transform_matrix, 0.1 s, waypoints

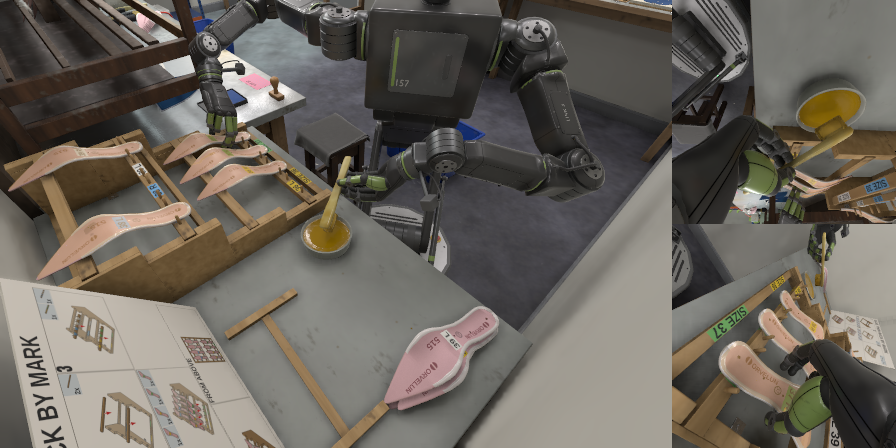R 238 -515 871, 36 -26 -90, 53 85 -3, 59, tips 14 10 125, 21 84 125, 4 85 125, -10 40 66, -22 39 60. L 395 -131 906, 11 -99 -6, 28 -3 96, 4, tips 14 -38 124, 21 -55 122, 4 -59 125, -12 -55 120, -28 -65 110. Base. Camera 924 -16 1387, -65 -16 -75, -23 97 -1
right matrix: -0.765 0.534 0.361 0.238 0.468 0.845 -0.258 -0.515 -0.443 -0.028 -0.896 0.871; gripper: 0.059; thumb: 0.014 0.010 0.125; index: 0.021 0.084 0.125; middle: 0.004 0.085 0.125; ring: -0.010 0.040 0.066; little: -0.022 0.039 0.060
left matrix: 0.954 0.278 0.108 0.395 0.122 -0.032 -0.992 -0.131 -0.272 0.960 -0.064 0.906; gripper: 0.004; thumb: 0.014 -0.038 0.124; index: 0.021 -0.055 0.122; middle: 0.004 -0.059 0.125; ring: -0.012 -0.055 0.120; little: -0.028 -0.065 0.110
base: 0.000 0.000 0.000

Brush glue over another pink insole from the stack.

right matrix: -0.765 0.534 0.361 0.238 0.468 0.845 -0.258 -0.515 -0.443 -0.028 -0.896 0.872; gripper: 0.060; thumb: 0.014 0.010 0.124; middle: 0.004 0.084 0.125; ring: -0.009 0.040 0.066; little: -0.021 0.039 0.060
left matrix: 0.954 0.279 0.108 0.395 0.122 -0.032 -0.992 -0.131 -0.273 0.960 -0.065 0.906; gripper: 0.000; thumb: 0.016 -0.052 0.119; index: 0.021 -0.047 0.119; ring: -0.011 -0.053 0.119
